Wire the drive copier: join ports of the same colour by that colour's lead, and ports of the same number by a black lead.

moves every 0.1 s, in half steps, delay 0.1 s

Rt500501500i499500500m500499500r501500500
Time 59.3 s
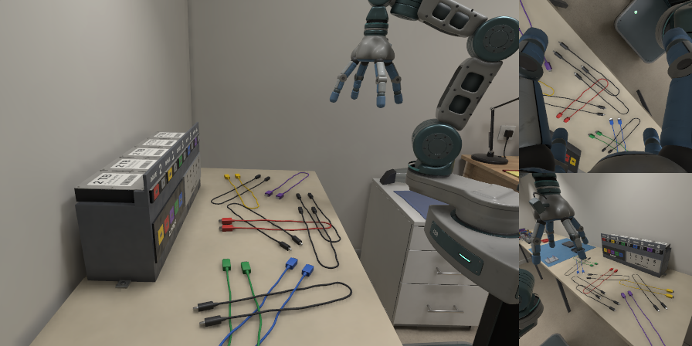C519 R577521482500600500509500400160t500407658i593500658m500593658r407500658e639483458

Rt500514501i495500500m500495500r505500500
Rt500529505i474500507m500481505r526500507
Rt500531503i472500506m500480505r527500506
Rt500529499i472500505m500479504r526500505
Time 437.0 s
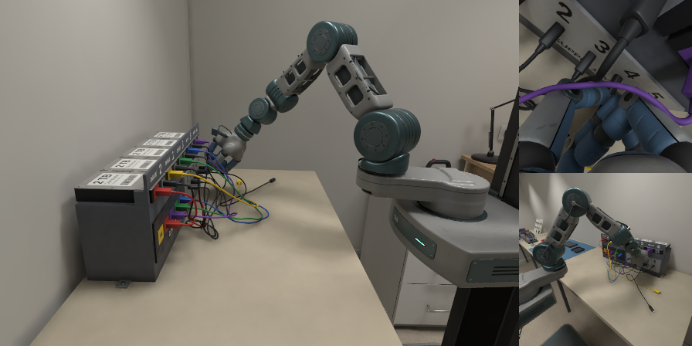C519 R462584501434575503505500600000t500495655i477500595m500509654r516500625e546487467

hold
Ri500500501r502500497
R493500493m500489494
R504498498
R508498501
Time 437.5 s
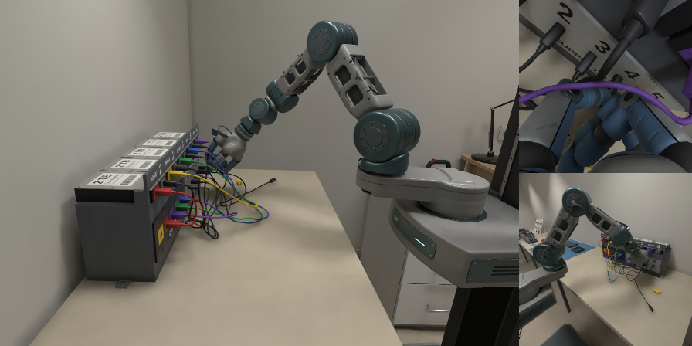C519 R463584501434575503504500600000t500496654i477500595m500510655r516500625e546487467

Rr502500498
hold
R502502502
Rt500502499m500499500
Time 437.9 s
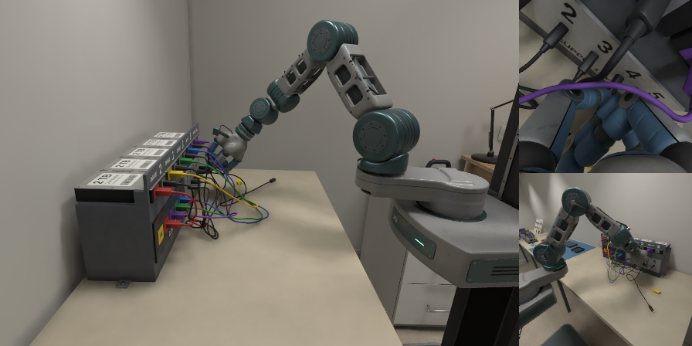C519 R463584501434575503503500600000t500497654i478500595m500511655r516500625e547487467

Rt500497501m500501501
hold
R500500500500500498500t500497501m500501501
R498500498t500497501m500501501
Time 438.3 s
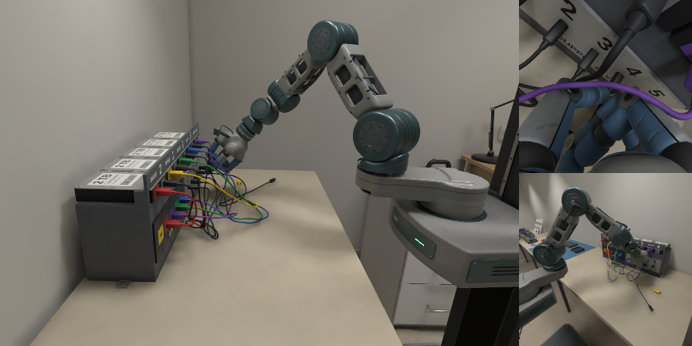C519 R464584501434575503504500600000t500493655i478500595m500512656r516500625e547487468

Rt500497501m500501501
Rt500497501m500501501
Rt500496501
hold
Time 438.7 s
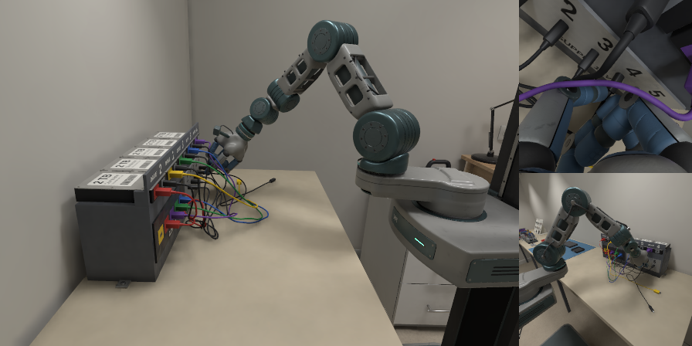C519 R464584501434575503504500600005t500490656i478500595m500513657r516500625e547487467

Rt500497501
hold
hold
R521488510i499500503r504500495
R544478522
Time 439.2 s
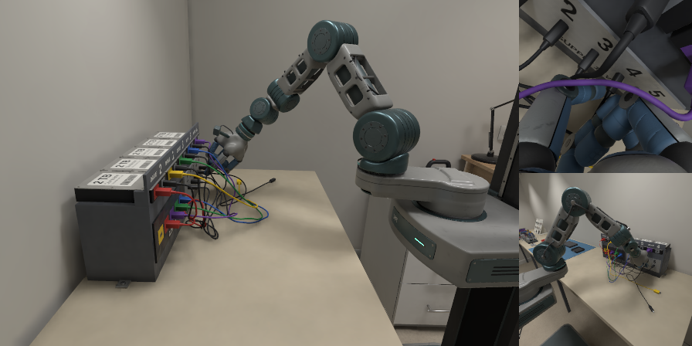C519 R464584501434575503503500600007t500487657i478500595m500513658r516500625e548486467

R561476533500504500500e538484501
R565480536500508500500
R569484532500516500500
R575486533500526500500
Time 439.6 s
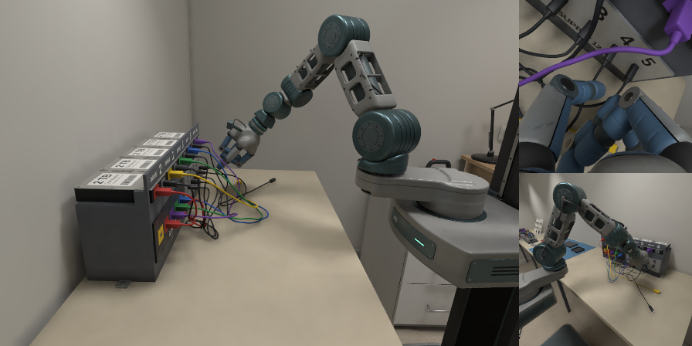C519 R477579508434575506508499600008t500487657i477500595m500513658r516500625e556482467

R574488529500530500500
R564488522500530500500
R549490518500524498500
R535494513498516498500
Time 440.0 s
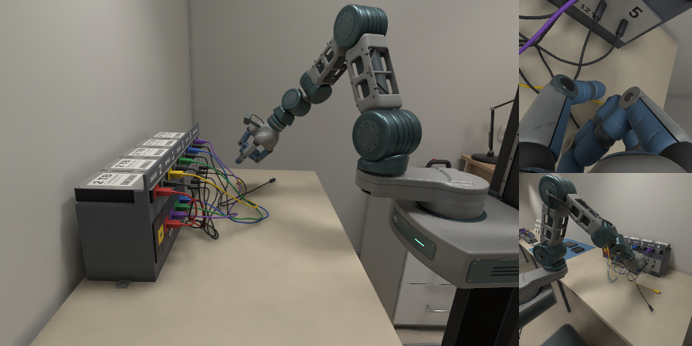C519 R492576514437575520529499596008t500487657i477500595m500513658r516500625e563477461

R517498508
R506500505500502500500
hold
hold
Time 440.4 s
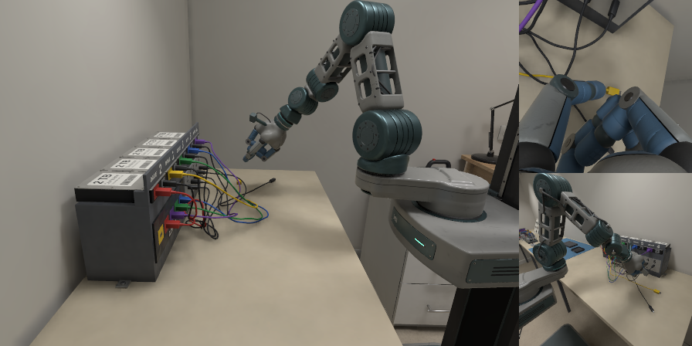C519 R495576515438575522533500594008t500487657i477500595m500513658r516500625e564477460

R500504504500512500500
R499512508500524500500
R497518508500532500500
R497520510500536500500
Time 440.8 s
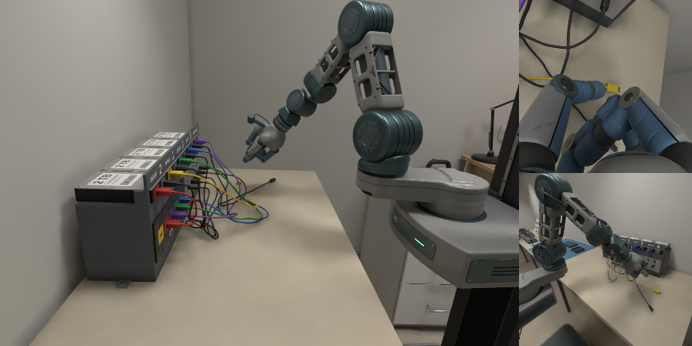C519 R495578517442575531547500588008t500487657i477500595m500513658r516500625e562477458

R497520510500538500500
R497518512500540498500
R495518510500540498500
R493520507502538500500
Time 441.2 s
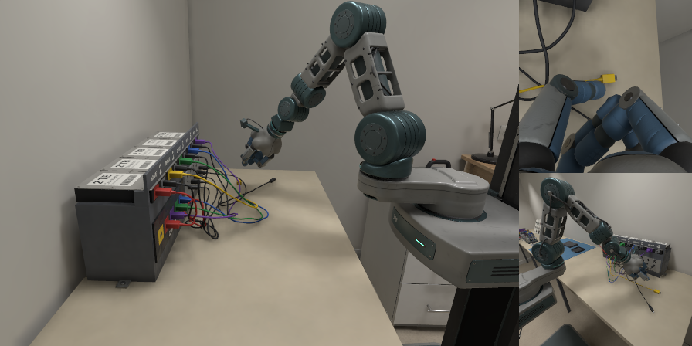C519 R495582520453576546570500572008t500487657i477500595m500513658r516500625e556479453

R490520505502538500500
R488520501500540500500
R484520497500540498500
R481518492500538498500
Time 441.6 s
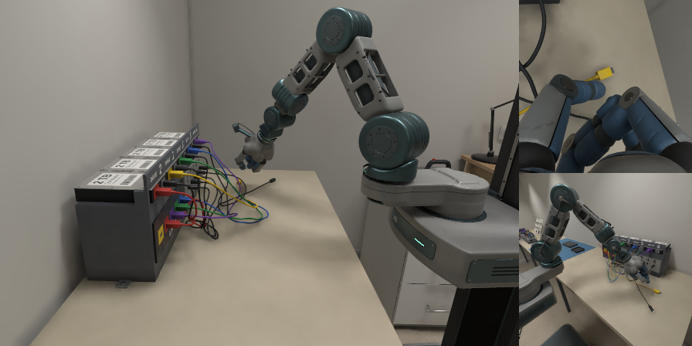C519 R493587521468575557587500549008t500487657i477500595m500513658r516500625e546484449

R479520490500538500500
R479520490502540500500
R479520492502538498500
R481518492500534498500
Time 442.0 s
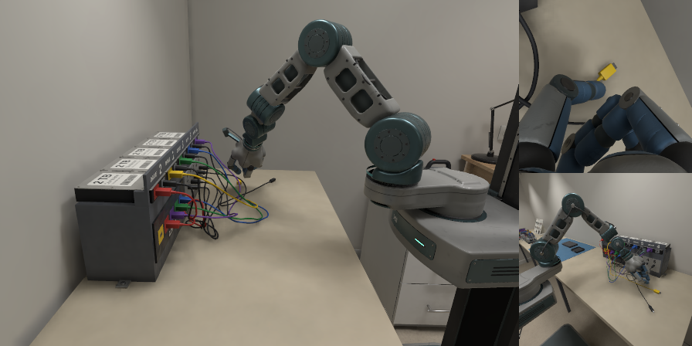C519 R489591519485575564597500523008t500487657i477500595m500513658r516500625e536492444

R485514493500528500500
R488510495500520500500
R494506497500510500500
R498502500500504500500
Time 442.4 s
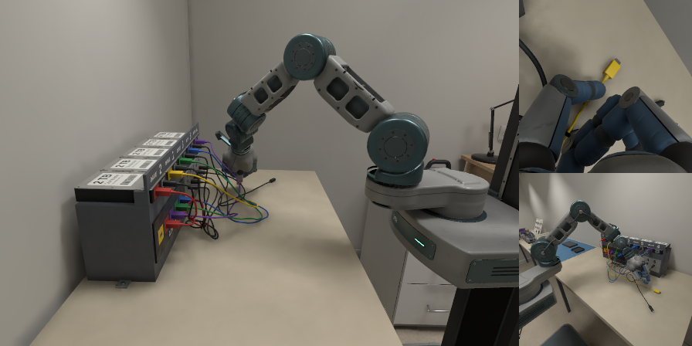C519 R486593518495576565600500508008t500487657i477500595m500513658r516500625e530497443

hold
hold
R500516518
R501530534
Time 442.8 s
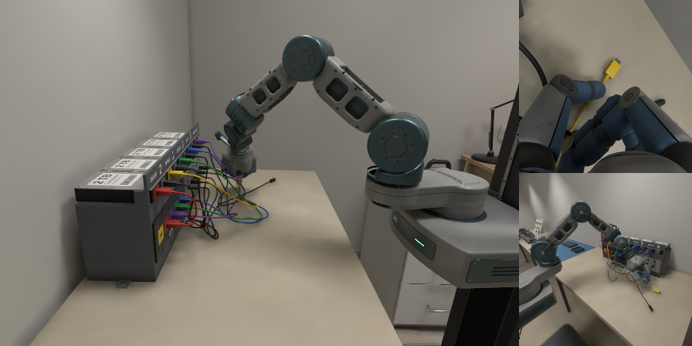C519 R486594519495575565600500507008t500487657i477500595m500513658r516500625e529498444

R499538538502500500500
R497538532
R498534520
R501528514
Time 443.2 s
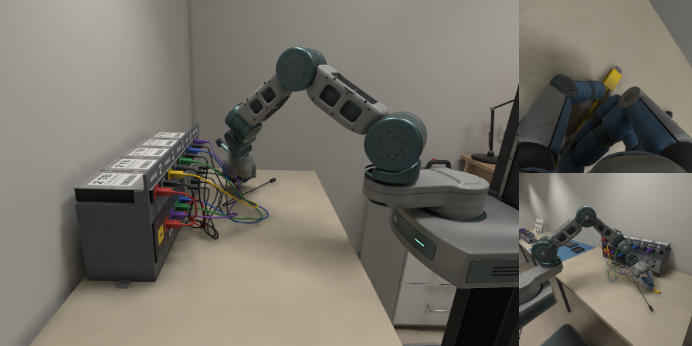C519 R486602527495575566600500507008t500487657i477500595m500513658r516500625e526504450

R499516506
hold
Rt500499501m500503501
Rt500498501
Rt500505500m500493497
Rt500525486m500479487
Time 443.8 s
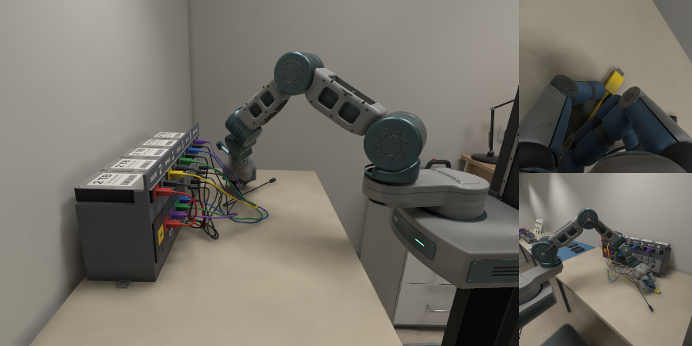C519 R486603527495575567600500507007t500487657i477500595m500513657r516500625e526505451

Rm500480487
Rm500482488
R504506500498500498500m500480487
Rt500518488m500479486
